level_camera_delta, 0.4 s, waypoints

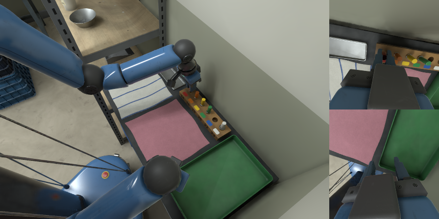R 20 607 147, 14 96 24, 87 -1 -49, 56. L 107 635 525, 22 97 12, 51 -1 -86, 14. Base. Camera 695, -1 84 54, 100 1 0

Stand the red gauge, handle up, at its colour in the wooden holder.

R500500500 L500508500500500500494 B500500500
